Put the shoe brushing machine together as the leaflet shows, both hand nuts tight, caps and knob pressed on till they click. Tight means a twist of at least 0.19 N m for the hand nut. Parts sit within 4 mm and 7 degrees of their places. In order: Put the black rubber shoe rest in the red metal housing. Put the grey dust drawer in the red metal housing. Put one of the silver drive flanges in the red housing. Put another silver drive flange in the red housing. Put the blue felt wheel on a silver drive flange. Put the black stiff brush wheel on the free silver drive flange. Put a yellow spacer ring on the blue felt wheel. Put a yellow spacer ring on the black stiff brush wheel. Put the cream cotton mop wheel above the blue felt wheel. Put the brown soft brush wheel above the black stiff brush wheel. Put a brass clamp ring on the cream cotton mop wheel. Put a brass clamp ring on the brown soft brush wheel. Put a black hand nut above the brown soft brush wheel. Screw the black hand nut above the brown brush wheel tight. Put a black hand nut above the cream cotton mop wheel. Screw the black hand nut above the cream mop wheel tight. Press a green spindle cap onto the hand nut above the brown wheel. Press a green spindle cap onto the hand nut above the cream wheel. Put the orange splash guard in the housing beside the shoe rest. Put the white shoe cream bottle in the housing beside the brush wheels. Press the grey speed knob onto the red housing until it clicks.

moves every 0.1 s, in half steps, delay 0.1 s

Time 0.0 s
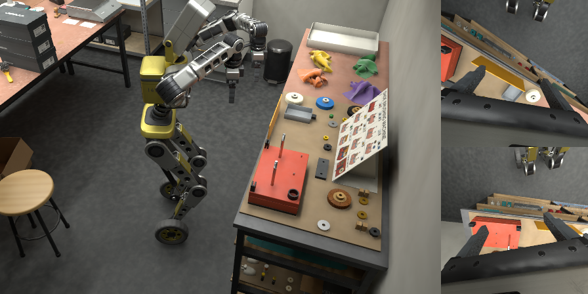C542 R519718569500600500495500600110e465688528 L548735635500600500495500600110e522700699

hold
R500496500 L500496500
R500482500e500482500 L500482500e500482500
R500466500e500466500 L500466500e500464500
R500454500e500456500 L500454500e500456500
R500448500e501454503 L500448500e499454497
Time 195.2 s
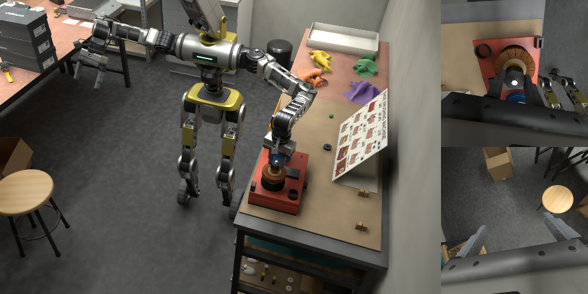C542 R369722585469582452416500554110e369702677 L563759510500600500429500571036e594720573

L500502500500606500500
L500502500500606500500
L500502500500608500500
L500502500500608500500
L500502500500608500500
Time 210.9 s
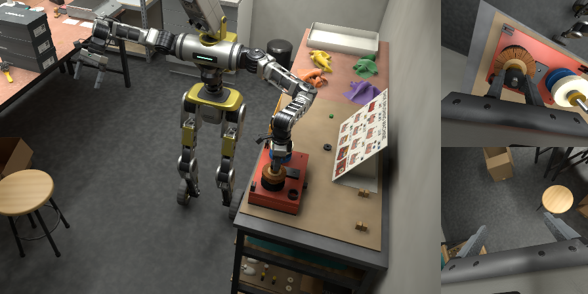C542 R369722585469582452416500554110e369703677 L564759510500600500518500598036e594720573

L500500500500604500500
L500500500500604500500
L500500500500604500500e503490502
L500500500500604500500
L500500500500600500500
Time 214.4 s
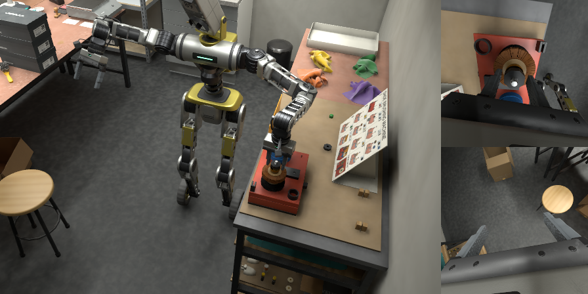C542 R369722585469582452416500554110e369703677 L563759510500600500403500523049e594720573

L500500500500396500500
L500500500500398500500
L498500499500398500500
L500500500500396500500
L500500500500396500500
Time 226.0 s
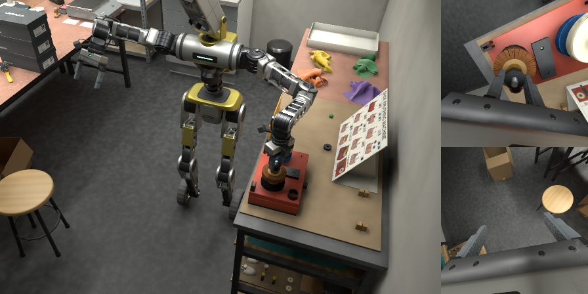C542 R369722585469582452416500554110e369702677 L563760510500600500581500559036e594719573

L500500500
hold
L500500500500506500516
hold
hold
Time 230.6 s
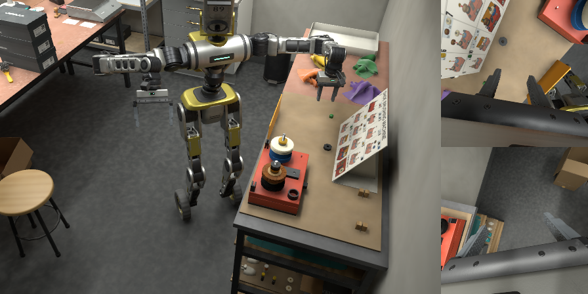C542 R454722517509582443401500484110e392702586 L626740599500600500400500498052e629711667

R497500501 L498500499 B500500524
B500500512
R496500499 L498500496
hold
hold
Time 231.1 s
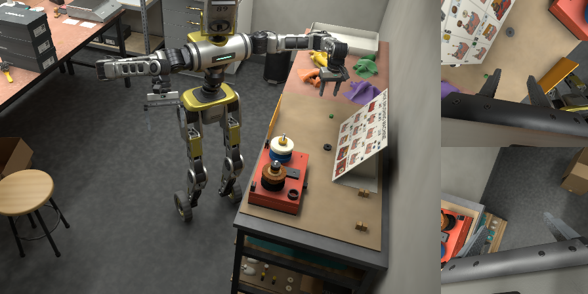C542 R460722515512582444402500479110e395703581 L628740605500600500400500493052e628711672

hold
L505520493500492500500
L507544486500482500500
L512564479500474500500
L516574477500468500503
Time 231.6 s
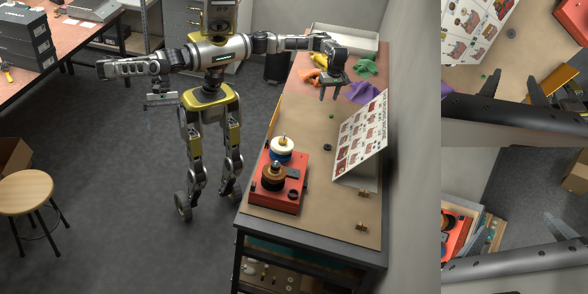C542 R460722515512582444402500479110e395703581 L630747603500600500401500484052e628712672

L515578474500466500500
L515580474500466500500
L515580474498466499500
L515580474498466499500
L517578475498466499500
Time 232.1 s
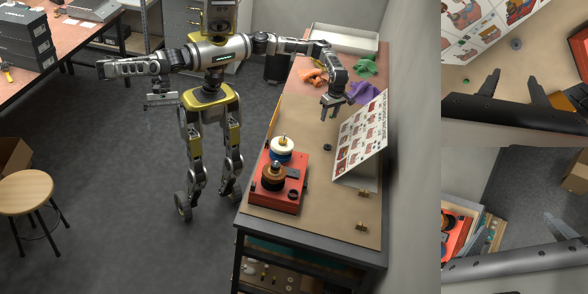C542 R460722515512582444402500479110e395703581 L634769596500600500412500453055e628718668

L515578474500466500503
L515578474500466500500
L514576476498468499500
L514562480498474499500
L510544485500482500500
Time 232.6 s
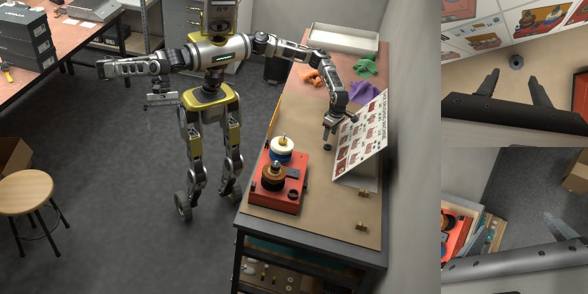C542 R460722515512582444402500479110e395703581 L638790589500600500430500428058e626726660

L506522492500490500500
L501506498
hold
hold
L500506500500492500500
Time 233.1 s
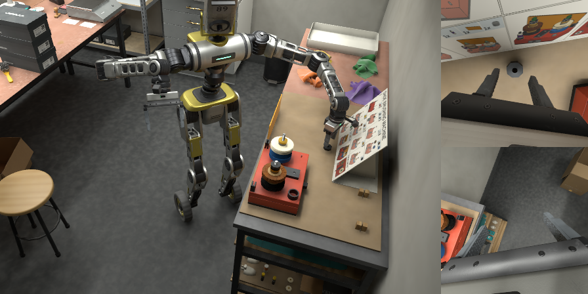C542 R460722516512582444402500479110e395703581 L639794587500600500435500424058e625729658

L500512500500482500500
L498518499500474500500
L499522497499470497500
L501524498499472497500e499500494
L502524501500478500500e499500494
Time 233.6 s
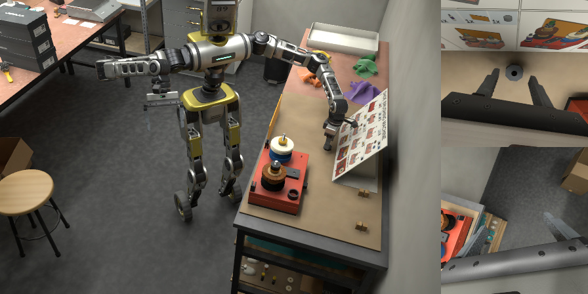C542 R460722515512582444402500479110e395703581 L639799587501600500454501411058e625730657

L500526500499486502500e497512498
L500530500500494500500e495514497
L500518500
L500506500
hold
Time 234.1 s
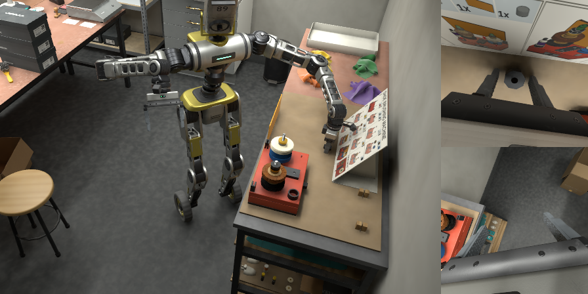C542 R460722515512582444402500479110e395702581 L639804587501600500460500408058e624732656

hold
L500500500500500500460
L500500500500500500460
L500498500500500500460
L500500500500500500490
L498496499500500500490
L496474499500500500490
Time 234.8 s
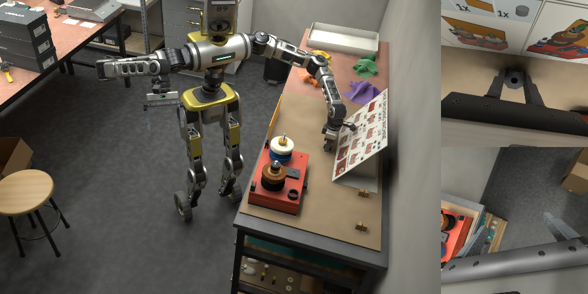C542 R460722515512582444402500479110e395702581 L639804587501600500460500408036e624732656

L491450496
L471436490500506500500
L449434482500510500500
L437434476500512500500
L431436474502514501500
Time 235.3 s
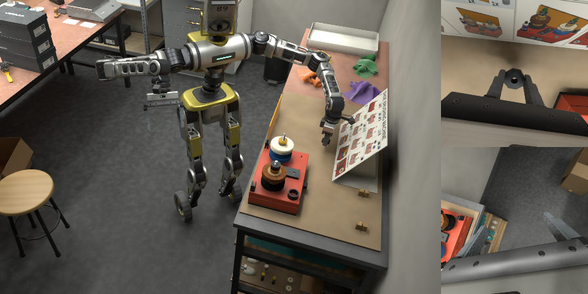C542 R460722516512582444402500479110e395702581 L633792585501600500457500410036e625728657

L429436473502514501500
L427436472500512500500
L427438472500512500500
L427438472500512500500
L428438470500510500500
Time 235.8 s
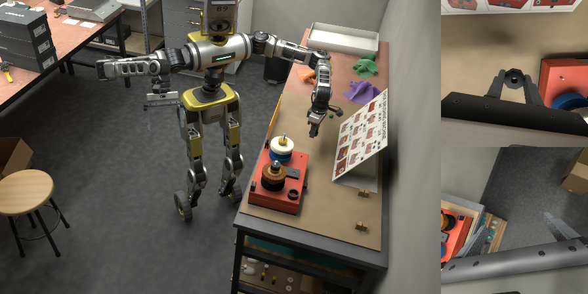C542 R460722516512582444402500479110e395702581 L613774578501600500446501416036e624722649

L430438471500510500500
L429438473502510501500
L427438472501510503500
L426444466499512502500
L424452462500514500500e463458448
